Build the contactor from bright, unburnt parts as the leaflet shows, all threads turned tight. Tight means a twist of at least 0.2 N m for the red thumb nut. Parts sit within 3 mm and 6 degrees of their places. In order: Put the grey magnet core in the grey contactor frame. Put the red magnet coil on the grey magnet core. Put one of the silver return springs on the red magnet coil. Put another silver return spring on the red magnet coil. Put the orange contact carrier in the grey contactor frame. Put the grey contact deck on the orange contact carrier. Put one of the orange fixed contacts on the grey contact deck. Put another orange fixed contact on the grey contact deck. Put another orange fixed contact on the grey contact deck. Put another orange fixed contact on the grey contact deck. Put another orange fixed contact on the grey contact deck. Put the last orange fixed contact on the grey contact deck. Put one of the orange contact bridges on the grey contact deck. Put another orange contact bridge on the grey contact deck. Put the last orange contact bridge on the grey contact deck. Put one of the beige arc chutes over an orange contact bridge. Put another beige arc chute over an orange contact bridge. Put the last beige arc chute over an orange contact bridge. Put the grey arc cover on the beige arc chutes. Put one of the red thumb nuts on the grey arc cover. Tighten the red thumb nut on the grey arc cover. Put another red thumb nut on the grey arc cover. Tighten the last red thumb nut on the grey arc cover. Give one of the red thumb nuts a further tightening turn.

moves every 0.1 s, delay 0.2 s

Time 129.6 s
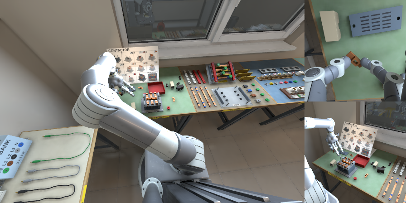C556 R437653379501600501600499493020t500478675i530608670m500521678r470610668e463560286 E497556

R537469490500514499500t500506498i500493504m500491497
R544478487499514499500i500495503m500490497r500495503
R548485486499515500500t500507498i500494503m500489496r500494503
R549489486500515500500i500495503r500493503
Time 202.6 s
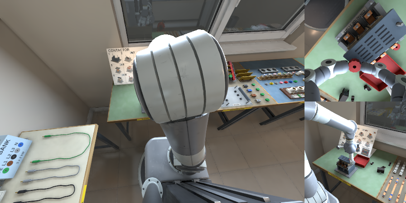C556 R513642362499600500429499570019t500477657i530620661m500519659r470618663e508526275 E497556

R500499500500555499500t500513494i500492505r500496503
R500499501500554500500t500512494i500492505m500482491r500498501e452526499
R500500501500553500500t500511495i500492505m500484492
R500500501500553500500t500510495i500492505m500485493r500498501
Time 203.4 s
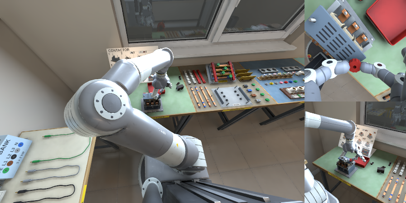C556 R513642361501600500575499566018t500477658i530600674m500519659r470605672e468551276 E497556

R501500501500553500500t500507496m500490495r500495502
R501500501500553500500i500498501r500496502
R500500501499553501500t500507497r500496502e478543517
R501500502499553501500m500490496r500496502
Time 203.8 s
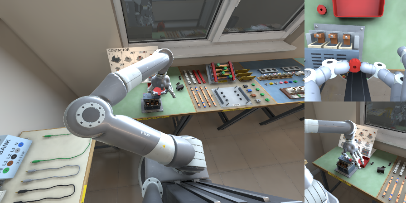C556 R513642361501600501599499490018t500477657i530595676m500519659r470599675e456569280 E497556

R501500502499553500500r500497501
R501500501500554500500
R501500501500552501500t500505498m500492497
R501500501499541501500t500501499m500497499
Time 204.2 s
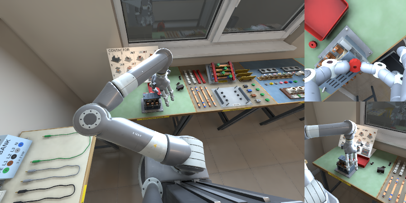C556 R513642361501600500560500420018t500478658i530595676m500519660r470595676e448588288 E497556

R501500501499527501500t500499500m500501500r500501500
R501500501499514500500t500497500m500501500
Rt500497500m500501500
R501501500500500501500
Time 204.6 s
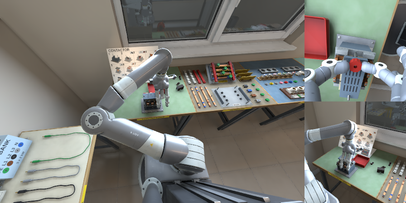C556 R513642361501600500518500402022t500476658i530595676m500522660r470596676e447597292 E497556

R501501500t500499500m500500499
hold
R500500500500496500500
R500500500500476500500
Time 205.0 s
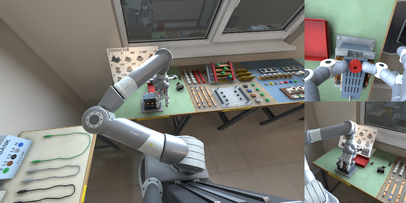C556 R513642361500600500518500402025t500475658i530595676m500523660r470596676e447596292 E497556

R501499500500454500500
R501499500500445500500
R500500500500445500500i500509496r500508496e511461484
R500500500501445499500
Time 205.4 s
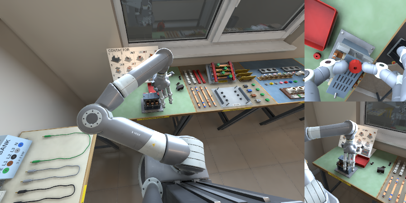C556 R513642362500600499570500428025t500474658i530595676m500523660r470596676e450583287 E497556

R501499500501444499500i500517490m500501500r500515491
R500499500500444500500i500515490r500515490
R500500500500444500500i500515490r500514490
R500500500501445500500i500511492r500511492e528461487
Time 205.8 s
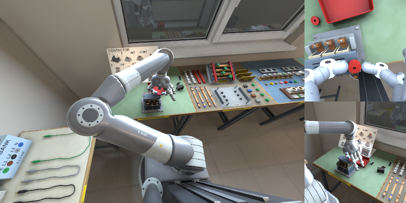C556 R513642362500600500600500507025t500474658i530610668m500523660r470610668e458564281 E497556

R500499500501445500500
R500499500500445500500
R501500500500445500500i500504496
R501500500501445500500i500505496e541467494
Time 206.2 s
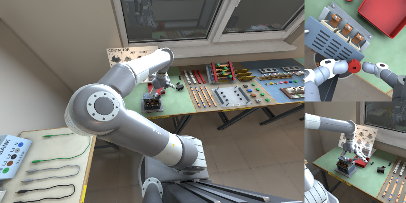C556 R513642362500600500559500581026t500474658i530618663m500523660r470622660e474546276 E497556

R500500500501445500500t500501500r500500499
R499500500500445500500i500505496
R500499500500444500500i500504496m500496500r500504497
R500499500500444500500t500500501i500503497m500495500e545481502
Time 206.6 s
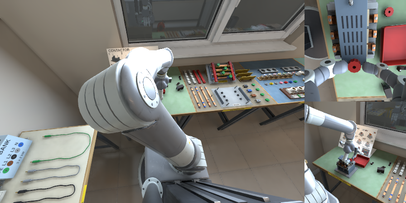C556 R513643362500600500477500597026t500474658i530622660m500523660r470619662e494532274 E497556

R500500499500453500500t500499500
R500500500500492500500t500503499i500501500m500498499r500503497
R500500500500534500500t500509496i500495504m500490494r500499501e472510497
R499500500500551499500t500514493i500493506m500481489r500495504
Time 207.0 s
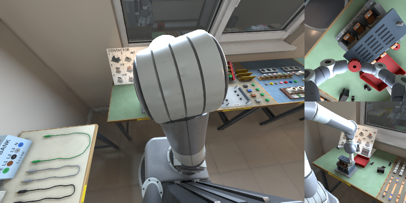C556 R513642362499600500429499570023t500474658i530625657m500520660r470623659e508526275 E497556

R499500500500554499500t500514493i500490508m500480488r500492506
R500499500500554500500i500493505m500481490r500491507e452525499
R500499500500553500500t500512495i500495503m500483492r500492506
R500499501500553500500t500511495i500498501m500484493r500492505
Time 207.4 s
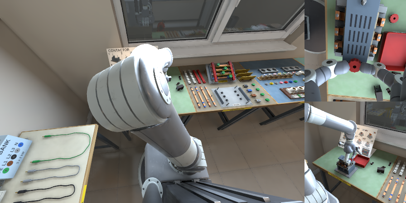C556 R513643362500600500502500600017t500477657i530611668m500518658r470615665e487536274 E497556

R500499501500553500500t500510495i500501499m500486493r500493505
R500500501500553500500t500509496i500503498m500488494r500494504e460539508
R500500501500553500500t500508497m500490495r500494503
R500500502500553500500t500507497m500491496r500499500
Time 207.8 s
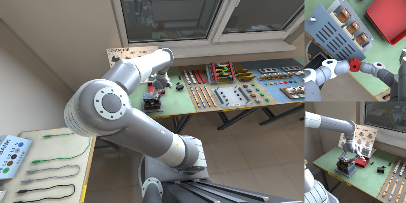C556 R513642361501600500575499566017t500477657i530603673m500518659r470607671e469551276 E497556

R500500502500553500500t500506497m500492496r500499500
R500500502500553500500m500493496r500496502
R500500502499553501500m500493497
R501500502499553501500t500505498r500495503e482541519
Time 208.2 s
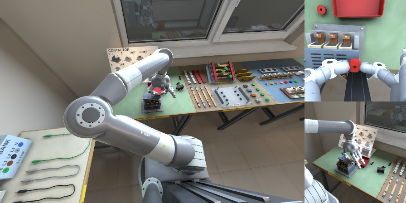C556 R513642361501600501599499490018t500477658i530604673m500519660r470603673e456569280 E497556

R501500501499553500500m500492496r500496502
R501500501499553500500
R501500501500551501500t500504498i500503498m500494497r500499500
R501500501500541501500t500501499i500501499m500497499r500501499
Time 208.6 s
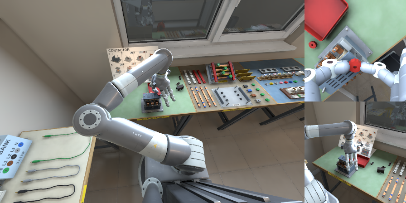C556 R513642361501600500560499420018t500478657i530604673m500519660r470597676e449587288 E497556

R501500501499524501500t500499500i500501500m500501500r500502499
R501500501499490501500t500497500m500501500
R501501500499459500500t500496500i500502499m500502500
R501500500500446500500t500497500e509462485
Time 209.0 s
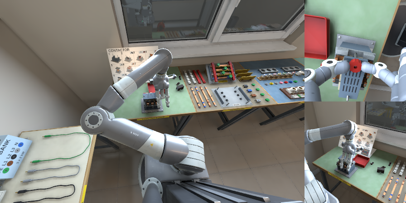C556 R513642361500600500534500406021t500477657i530603673m500522660r470599675e448593290 E497556

R501500500500444500500i500501500r500502499
R501500500500444500500i500501499
R500499500500444500500i500510493r500513492
R500499500501444500500i500512491r500516490
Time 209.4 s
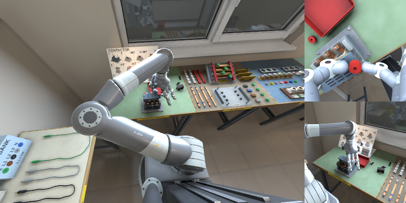C556 R513643362500600499593500464025t500474657i530604673m500523660r470600674e453574284 E497556

R500500500501445500500i500511492r500516489e524460486
R500500499500445500500r500511492
R500500500500445499500i500506496r500507494
R500499500501444500500r500504497
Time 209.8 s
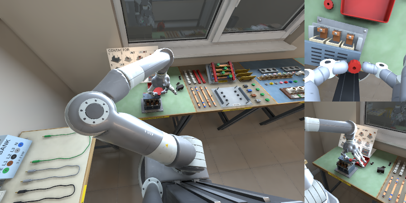C556 R513643362500600500588500548025t500474657i530610669m500523660r470617663e465555278 E497556

R501499500501445500500e539464492
R501500500500445500500i500505496
R499500500500445500500i500505496r500501499
R500499500500445500500t500501501i500505496e546473498
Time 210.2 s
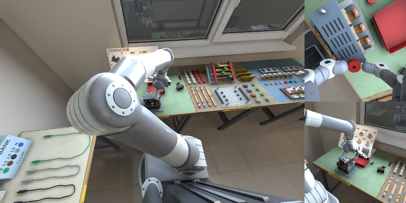C556 R513643362500600500520500598025t500474657i530614666m500523660r470621660e483538274 E497556

R501499500500445500500t500500501i500510491m500496500r500503497
R499500500500445500500t500504499i500508493m500493497r500501499e545481502
R500500500501449500500t500510495i500503497m500485492r500495504
R500500500501468500500t500515492i500498502m500479487r500492506
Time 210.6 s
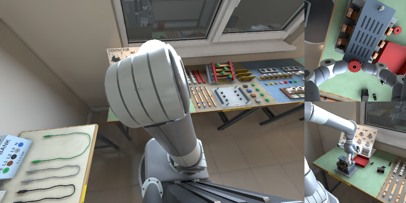C556 R513643362500600500438500579023t500474658i530619662m500520660r470623658e504527275 E497556

Rt500513494i500494505m500480489r500492506
Ri500494504r500492506
Ri500494504m500481491r500492505
Rt500511495i500495503m500483492r500492505
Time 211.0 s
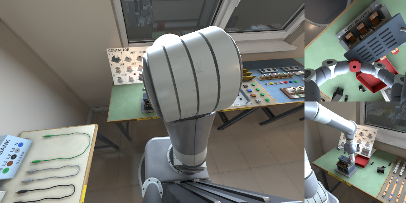C556 R513643362500600501418499558018t500477657i530614666m500518659r470615665e511525275 E497556

Rt500510495i500493504m500484492r500492505
R500499499499512500500t500508496i500492505m500486493r500492505
R500500499499534500500t500507497i500492504m500488494r500492504e471509497
R500500500500549500500i500494503r500492504
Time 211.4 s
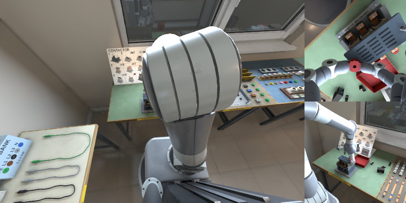C556 R513643362499600500423499564018t500477657i530605671m500519659r470605671e509526275 E497556

R500500500500553499500t500506497i500496502m500489495r500493504
R500500500500554500500i500495502m500490495e452524498
R500500500500554500500r500496502
R499500500500553500500r500498501
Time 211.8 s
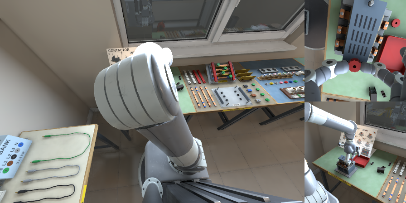C556 R513643362500600500492500600018t500477658i530599675m500519659r470597675e490534274 E497556

R500500501500553500500i500498501
R500500501500552500500e458536507
R499500501500552500500
R500500501499553500500
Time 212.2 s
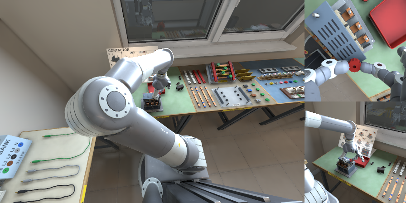C556 R513643362500600501568499574019t500477658i530595676m500519659r470595676e471548276 E497556

R500500501499553500500
R500500502500553500500
R500500502500553500500e476543516
R500500502499553500500
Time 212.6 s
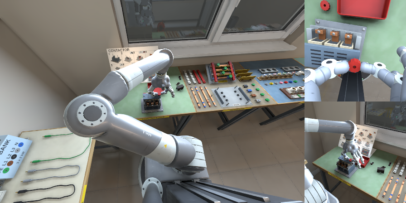C556 R513643361501600500600499500019t500477657i530595676m500519659r470595676e457566280 E497556

R500500502499553501500
R501500502500553501500
R501500502500553500500
R501500502499547500500t500503499m500494498
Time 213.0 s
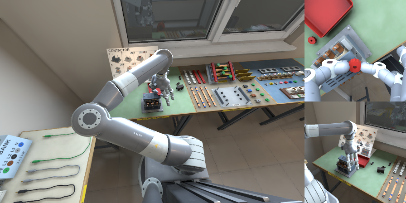C556 R513643361500600500568500427019t500477657i530595676m500519659r470595676e449585286 E497556

R501500502499535501500t500499500m500499500e498525516
R502500501499508501500t500498500m500501500
R502500501499473500500t500497500m500501500
R502500500499451500500
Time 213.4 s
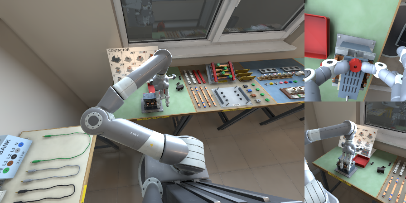C556 R513643361500600500527500404021t500477657i530595676m500521660r470595676e447596291 E497556

R501500500500445500500m500500499
R500500500500445500500
R501500500500445500500
R501499500500445500500i500504498m500501500r500504498e519459486
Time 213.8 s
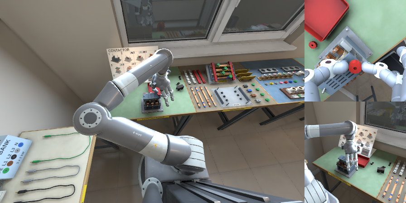C556 R513643362500600500588500452024t500475657i530595676m500522660r470595676e452577284 E497556

R500499500500446500500i500516491r500516491
R500500500501446500500i500517491r500516491
R501500500501446500500i500513492r500513492
R500499499500446500500i500506496r500506496
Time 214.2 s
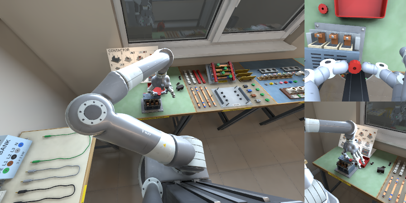C556 R513643362500600500594500535025t500474658i530607670m500523660r470607670e463558279 E497556

R500499500500446500500e536464491
R500500500501446500500
R500500500501446500500t500501500
R500499500500446500500i500512491m500496500r500513491
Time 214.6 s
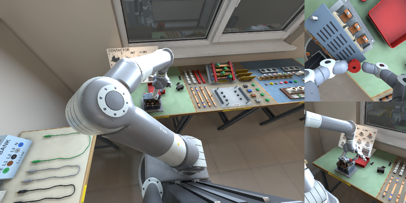C556 R513643362500600500536500593025t500474658i530612666m500523660r470612666e479541275 E497556

R500499500500446500500e544475500
Rm500500501
R500500500500514499500t500505498i500501499m500495497r500501499
R500501500500544499500t500511495i500496503m500486492r500496503
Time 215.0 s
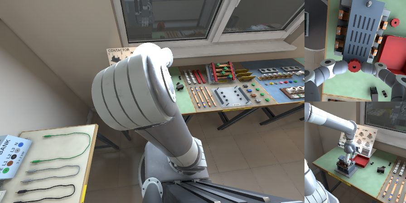C556 R513643362499600500468499595022t500474658i530624658m500520660r470624658e496531274 E497556

R500501500500552500500t500515493i500492507m500478487r500492506
R500500500500553500500i500492506m500481489r500491507e456531503
R500499501500553500500t500514494i500492506m500481490r500494505
R500499501500552500500t500513494i500491506m500482491r500497502
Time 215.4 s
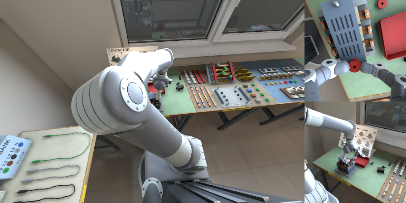C556 R513643362500600500540500592018t500477657i530618663m500518658r470612667e478542275 E497556

R500500501500551500500t500512494m500484492e464538509
R500500501500551500500t500511495m500485493r500499501
R500500501500552500500t500510496i500503498m500487494r500496502
R500500502500552501500t500509496m500488494
